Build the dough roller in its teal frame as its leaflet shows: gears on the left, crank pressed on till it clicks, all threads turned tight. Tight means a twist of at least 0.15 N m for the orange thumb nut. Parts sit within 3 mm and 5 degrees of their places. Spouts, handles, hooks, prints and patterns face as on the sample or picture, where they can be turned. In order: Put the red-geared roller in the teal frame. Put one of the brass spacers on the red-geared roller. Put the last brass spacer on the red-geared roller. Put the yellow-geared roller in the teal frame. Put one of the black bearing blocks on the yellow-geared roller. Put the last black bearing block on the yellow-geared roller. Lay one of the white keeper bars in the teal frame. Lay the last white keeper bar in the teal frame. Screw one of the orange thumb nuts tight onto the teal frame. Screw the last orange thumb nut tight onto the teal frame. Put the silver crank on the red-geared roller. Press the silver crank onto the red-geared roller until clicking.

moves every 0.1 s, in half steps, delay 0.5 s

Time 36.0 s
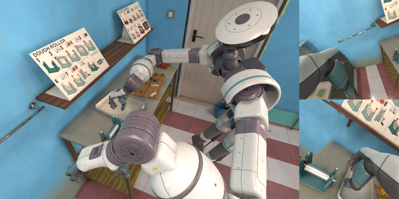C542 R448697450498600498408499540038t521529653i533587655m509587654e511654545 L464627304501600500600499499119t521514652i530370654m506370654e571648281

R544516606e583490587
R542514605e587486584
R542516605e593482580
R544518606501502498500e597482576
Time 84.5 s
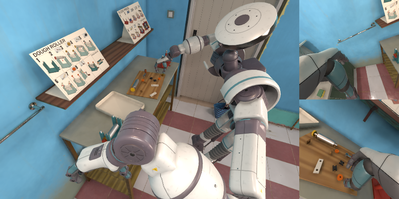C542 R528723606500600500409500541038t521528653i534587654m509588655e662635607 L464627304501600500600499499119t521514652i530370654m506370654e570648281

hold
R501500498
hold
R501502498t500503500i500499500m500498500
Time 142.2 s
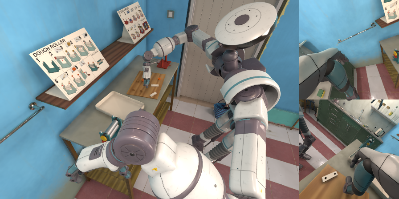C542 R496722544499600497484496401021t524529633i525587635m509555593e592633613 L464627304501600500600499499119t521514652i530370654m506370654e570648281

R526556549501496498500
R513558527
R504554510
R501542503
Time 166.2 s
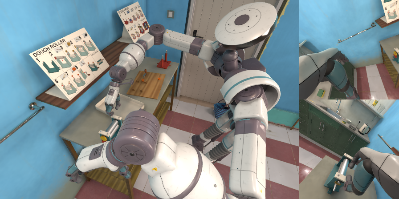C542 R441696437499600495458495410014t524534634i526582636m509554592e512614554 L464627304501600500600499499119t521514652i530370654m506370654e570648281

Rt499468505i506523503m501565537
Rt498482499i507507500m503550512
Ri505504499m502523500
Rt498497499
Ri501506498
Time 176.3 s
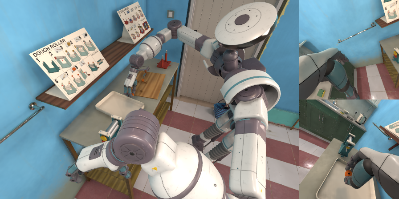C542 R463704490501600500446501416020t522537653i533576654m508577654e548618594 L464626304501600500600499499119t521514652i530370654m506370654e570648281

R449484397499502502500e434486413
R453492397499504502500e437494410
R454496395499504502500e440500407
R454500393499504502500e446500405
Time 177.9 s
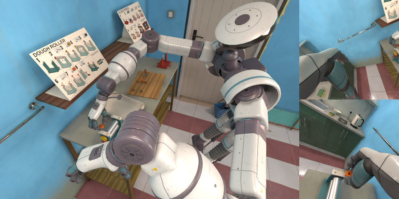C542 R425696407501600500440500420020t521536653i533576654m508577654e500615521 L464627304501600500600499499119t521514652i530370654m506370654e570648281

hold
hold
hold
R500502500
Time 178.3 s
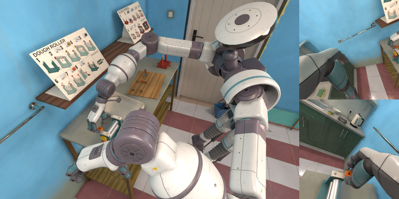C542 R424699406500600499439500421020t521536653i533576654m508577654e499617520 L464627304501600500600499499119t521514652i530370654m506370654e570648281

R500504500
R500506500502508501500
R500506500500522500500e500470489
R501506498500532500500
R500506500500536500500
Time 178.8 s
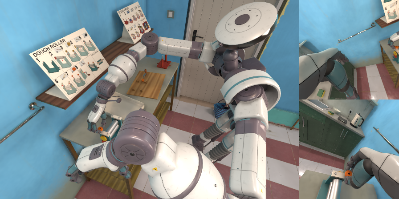C542 R424700406500600499439500421020t521536653i533576654m508577654e499617520 L464627304501600500600499499119t521514652i530370654m506370654e571648281

R503506499502536501500
R500508500502536501500
R500508500500534500500e500478478
R499508502500530500500
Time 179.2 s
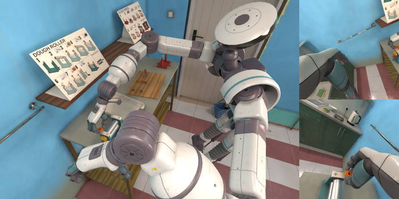C542 R424701406500600499431500427020t521536653i533576654m508577654e499614519 L464627304501600500600499499119t521514652i530370654m506370654e570648281

R500500500500528500500
R501500503502528501500
R501500503502528501500t500506499i500497499m500496499
R500500500502528501500i500496499
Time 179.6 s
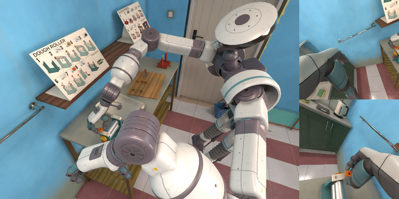C542 R424702406500600500415500447019t521537653i533576654m508577654e499608515 L464627304501600500600499499119t521514652i530370654m506370654e570648281

R500500500500522500500t500507498
Rt500508498i499495499m500495498
Rt501510498i499495499m500494498
hold
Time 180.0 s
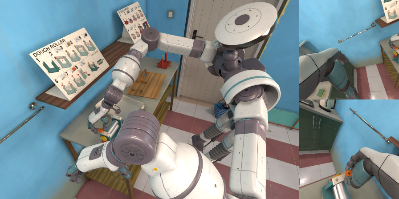C542 R424702406500600499406500466019t522537653i534576654m508577654e499606511 L464627304501600500600499499119t521514652i530370654m506370654e570648281

Ri499494498
Rt500505499i499497499m500497499
R501502503501502498500t500500499i500501500m500501500e500492494
R501502503501506498500t500499500e501490492
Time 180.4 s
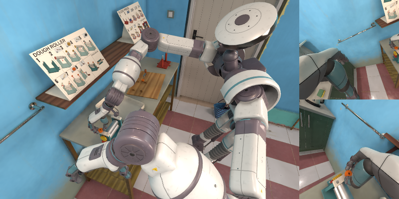C542 R424702406500600499402499478019t521537653i534576655m509577655e499606509 L464627304501600500600499499119t521514652i530370654m506370654e570648281

Ri500501500m500501500e499500493
R500500500500504500500t500499500i500501500m500501500
R500502500500504500500t500499500i500501500m500501500
R500502500500506500500t500495500i500505500m500505500
R500500500500506500500t500493500i499510500m500508500
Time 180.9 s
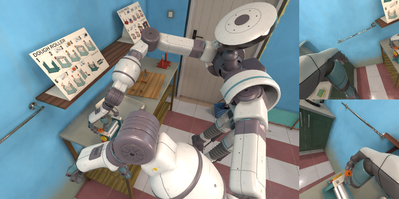C542 R424702406500600499402500479021t522536653i534577655m509578655e499605508 L464627304501600500600499499119t521514652i530370654m506370654e570648281

R496502499500500500500t500495500m500506500
R488504497502490501500t500498500i500504500
R483506489500488500500
R482502475500492500500
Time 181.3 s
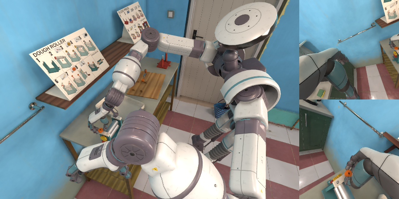C542 R424702406500600499402500483024t522535653i534579655m509579655e499605507 L464627304501600500600499499119t521514652i530370654m506370654e570648281

R480500468i500499500e496508466
R473500472t501505500e497508464
R465500486t500508499e496512473
R461502501t498508499e497514486
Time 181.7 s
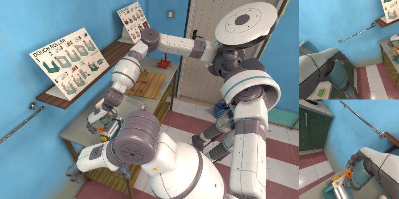C542 R423703405500600500402500480037t521529653i534587655m509586655e498606507 L464627304501600500600499499119t521514652i530370654m506370654e570648281

R465502518t497506499e498510499
R472500532t495505499
R486500540
R503500540t494497500
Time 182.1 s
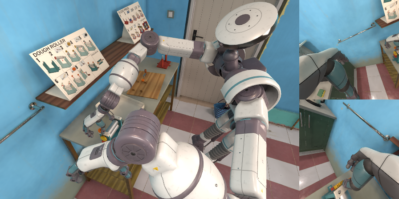C542 R418703399500600500402500478040t524526654i534586655m509586655e498608501 L465626304501600500600499499119t521514652i530370654m506370654e570648281

R517500533t496495501
R528500522t498493501
R534500507t500494501e505480519
R535500494t501494501
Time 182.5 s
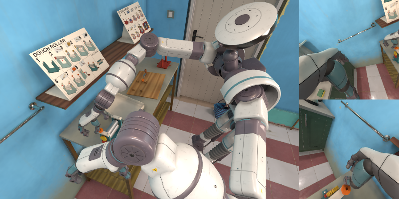C542 R412703403500600500402500478029t523536652i534586655m509586655e497610500 L464627304501600500600499499119t521514652i530370654m506370654e571648281

R530500480t502495501
R522500468t504497500
R507500462t505499500
R492500462
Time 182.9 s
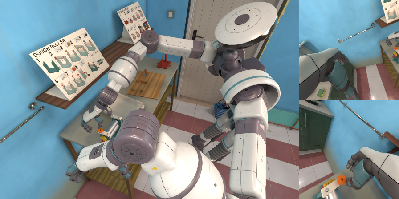C542 R416703409500600500402500478033t518533653i534586655m509586655e498609507 L464627304501600500600499499119t521514652i530370654m506370654e570648281

R475500471t505505500
R466502482t502507499e497510469
R462500498t501508499
R464500514t498508499
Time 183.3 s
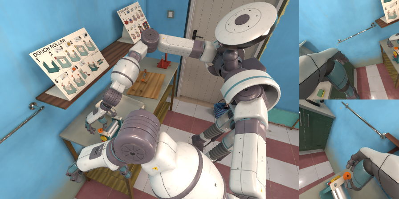C542 R421703405500600500403500478041t518525654i534586655m509586655e498607507 L465626304501600500600499499119t521514652i530370654m506370654e570648281

R472500527t497505499
R482500538t495502500
R499500540t494499500
R514502536t494496501e504486534
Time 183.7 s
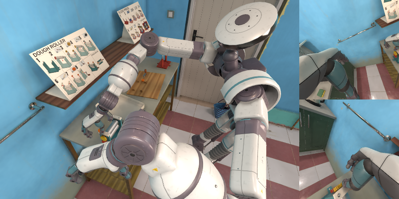C542 R417703399500600500402500478039t525526654i534586655m509586655e498609500 L464627304501600500600499499119t521514652i530370654m506370654e571648281

R526500526t496494501
R535500510t498493501
R530500501
R516500498t502495501
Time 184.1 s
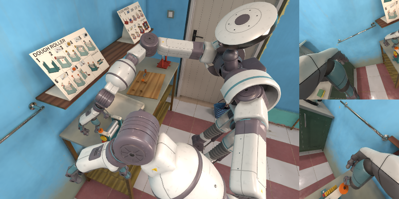C542 R412703405500600500402500478030t524536652i534586655m509586655e497611501 L464627304501600500600499499119t521514652i530370654m506370654e571648281

R505500498
Rt504498500
Rt504499500
Rt504500500
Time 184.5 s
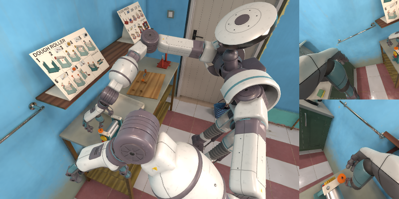C542 R417703409500600500402500478034t517532653i534586655m509586655e498608508 L464627304501600500600499499119t521514652i530370654m506370654e570648281

Rt504501500
Rt504502500
Rt503503500
hold
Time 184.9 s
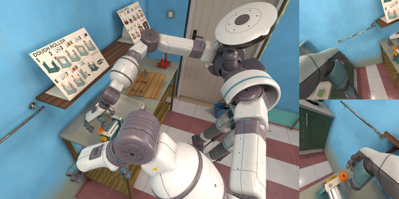C542 R418703409500600500402500478038t519527653i534586655m509586655e498607509 L464627304501600500600499499119t521514652i530370654m506370654e570648281

R501500496t503504500
R510500485
R517500473t504505500
R512500464t504506499
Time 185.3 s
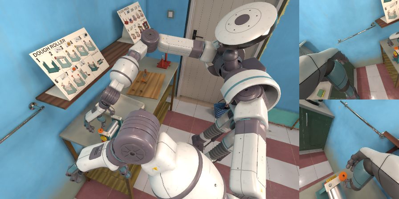C542 R418703409500600500402500478039t521527653i534586655m509586655e498607509 L464627304501600500600499499119t521514652i530370654m506370654e570648281

R499500461e497500464
R481502467t504509499
R468502477t501509499
R462500493t499507499
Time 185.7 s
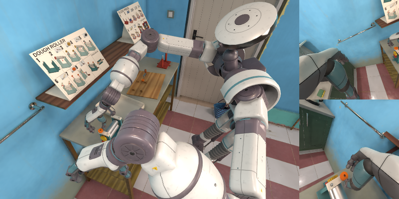C542 R420703408500600500403500478039t520526654i534586655m509586655e498607508 L464627304501600500600499499119t521514652i530370654m506370654e570648281

R462500508t497505499
R470498522t497502499
R481500531499496502500t496500500e501500520
R495500533499482502500t497497500e503496540
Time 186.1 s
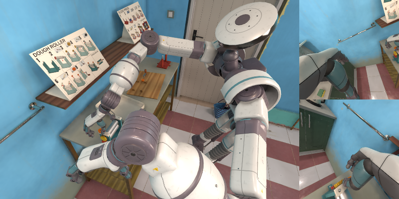C542 R419703400500600500403500478036t525529654i534586655m509586655e498608502 L465627304501600500600499499119t521514652i530370654m506370654e571648281

R513500527500468500500t497495501e503500551
R527500517500462500500t498493501e504502553
R539500505498460499500t499491502e505502547
R545500490498460499500t500489502
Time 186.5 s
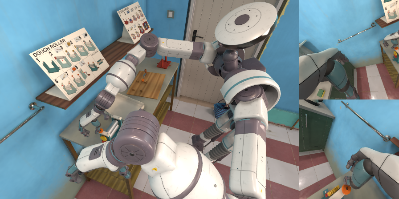C542 R412703402500600500402500478030t524536652i534586655m509586655e497611500 L464627304501600500600499499119t521514652i530370654m506370654e570648281

R543500474500460500500t502490502
R536498458500458500500t504492501
R524500451498460499500t507496501
R504500452499460497500t507501500
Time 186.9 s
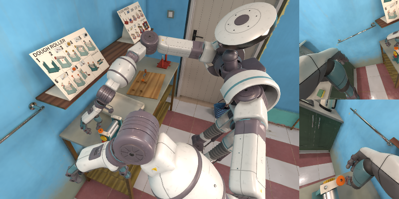C542 R415703407500600500410500457029t519536652i534586655m509586655e498611509 L464627304501600500600499499119t521514652i530370654m506370654e570648281

R494500457499460497500t506505500
R500500461498460499500t503507499e494546476
R507502466497460501500t500510499e497540480
R490500477500460500500t498507499e497552469
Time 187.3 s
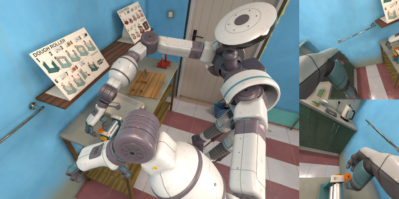C542 R423703402499600500427500432043t518523654i534586655m509586655e498613514 L464626304501600500600499499119t521514652i530370654m506370654e570648281

R470500488500460500500t497503500e497562454
R461502506500460500500t497501500e499558454
R462500524500462500500e502540464
R475504542500472500500
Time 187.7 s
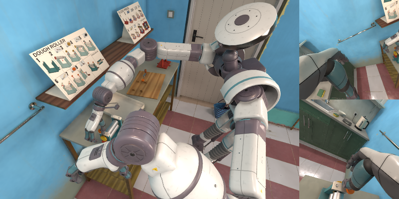C542 R423703393500600500449500414040t525526654i534586655m509586655e497622509 L464627304501600500600499499119t521514652i530370654m506370654e570648281

R491500550500482500500
R509498553
R528498548
R540500533e507488568
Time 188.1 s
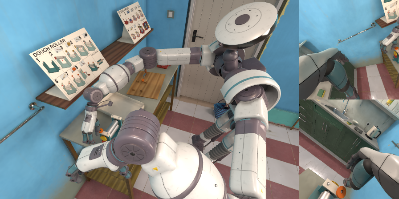C542 R418703392500600500476500403036t522530653i534586655m509586655e497633501 L464627304501600500600499499119t521514652i530370654m506370654e570648281

R546500519500500500500e505486556
R530500506
hold
R501502498
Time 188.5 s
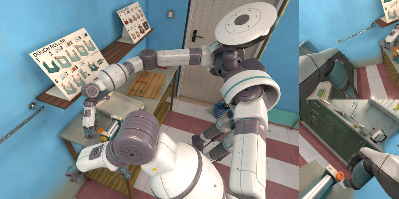C542 R417703402500600500487500401036t522530653i534586655m509586655e497637504 L464627304501600500600499499119t521514652i530370654m506370654e570648281

hold
Rt500503500i500497500m500497500
R500498500t500506500i500494500m500494500
hold
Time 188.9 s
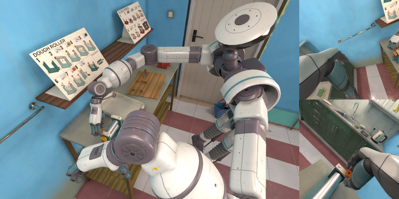C542 R424703406499600500487500401036t522530653i534586655m509586655e498635516 L465627304501600500600499499119t521514652i530370654m506370654e570648281

Rt500505500i500494500m500494500
Rt500505500i500494500m500494500
Rt500505500i500494500m500499500
Rt500500499i500496500m500500499
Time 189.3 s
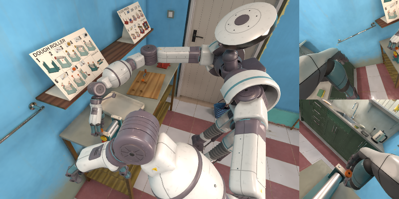C542 R424703406500600500487500401033t522531653i534585655m509585655e498636515 L464627304501600500600499499119t521514652i530370654m506370654e570648281

Rt501513496i499494498m500493497
Rt502522493i498490496m499487495
Rt502523493i498489496m499487495
R500500500500502500500t502523493
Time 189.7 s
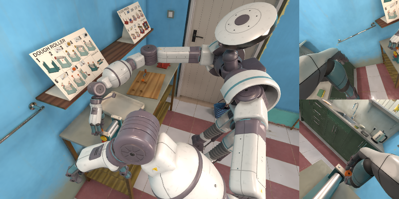C542 R424703406500600500487500401021t522537654i534578655m509579656e498635515 L464627304501600500600499499119t521514652i530370654m506370654e570648281

R500500500500512500500
R500500500500526500500
R500500500500542500500
R499500502500552500500e502442522
R498500499500556500500t504524492i497489496m500488495
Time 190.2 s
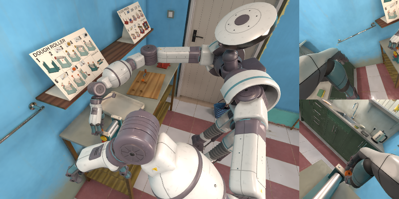C542 R424703406500600500487500401018t522539653i534576655m508577654e498636515 L464627304501600500600499499119t521514652i530370654m506370654e570648281

R497500501500558500500
R497500501500556500500t505527490i497488495m500486494
R497500501500556500500t507532488i497485495m499483493e501462492
R497500501500558500500
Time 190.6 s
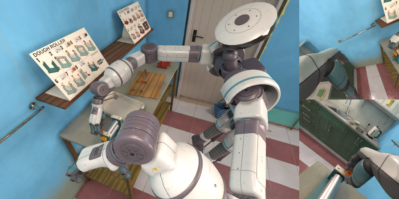C542 R424703406500600500470500405017t520539653i534575655m508578654e498632519 L464627304501600500600499499119t521514652i530370654m506370654e570648281

R497500503500556500500t509531488
R497500503502544501500
R496500505502532501500
R499500502500486500500t512531488
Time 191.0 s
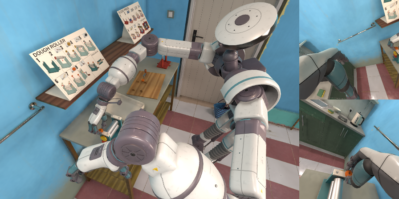C542 R424703406500600500435500424017t519539653i534575654m509578655e499618519 L465627304501600500600499499119t521514652i530370654m506370654e570648281

hold
R499500502498490499500
hold
Rt511531488i497485494
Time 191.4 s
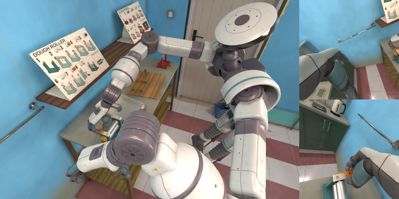C542 R425703405500600500412500452017t516539652i534574654m509578655e499614516 L465627304501600500600499499119t521514652i530370654m506370654e570648281

Rt506516495i498493497m500491496
Rt500501500i500501500m500499500
Rt500499500m500501500
Ri500501500
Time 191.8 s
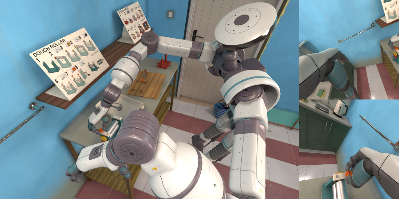C542 R425703406500600499416499446017t518540652i534575655m509578655e499615517 L464627304501600500600499499119t521514652i530370654m506370654e570648281

Rt501500500i500501500m500501500
Rt501500500i500501500
Rt501496500i500505500m500504500
Rt503493500i499510500m500507499
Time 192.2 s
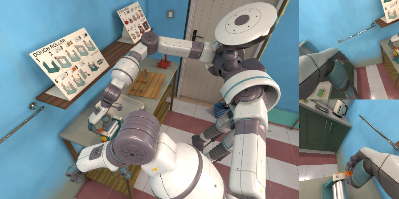C542 R425703405500600499415500447018t518538653i534575654m509579655e499615517 L464627304501600500600499499119t521514652i530370654m506370654e570648281

Rt504493500i499510500
Rt503497500i499505500m500502499
R500500500i500500499m500499500
R500490500t500497500i500502500m500501500
R499470502t500495500i500504500m500504500e503480503
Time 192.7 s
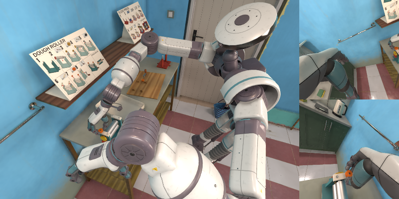C542 R425703405500600499415500447025t518535653i534579655m509582655e499615517 L464627304501600500600499499119t521514652i530370654m506370654e570648281

R506458513500502500500e507464514
R514460534500504500500
R526476560500508500500
R534488587500514500500
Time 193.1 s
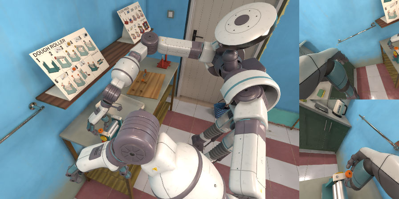C542 R425703405500600499415500447035t521531653i533585654m509586654e499615517 L464627304501600500600499499119t521514652i530370654m506370654e570648281

R542496605501516498500e532478593
R544500610501516498500e537480595
R543498608501518498500e541484592
R544498606501518498500e545490591
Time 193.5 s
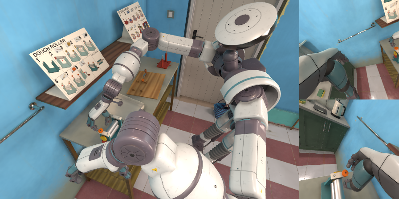C542 R426696410500600499414499449044t521526653i533590654m509590654e500610521 L464627304501600500600499499119t521514652i530370654m506370654e570648281

R543502608501516498500e549492588
R540506609501516498500e553494588
R540510611501518498500e554502584
R536512609503518499500e556508581
